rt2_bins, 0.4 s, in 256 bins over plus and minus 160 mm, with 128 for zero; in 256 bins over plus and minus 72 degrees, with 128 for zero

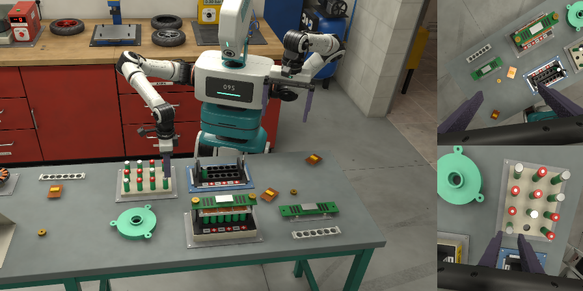R 500 -156 107, -1 0 -100, -93 -37 1, 36. L 437 250 395, 0 0 -100, 0 -100 0, 128. Base. Camera 1633 279 1094, -80 -17 -58, -23 97 4

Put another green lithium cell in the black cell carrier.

0 132 122 101 128 128 128 184 128 128 128 128 128 128 0 128 128 128
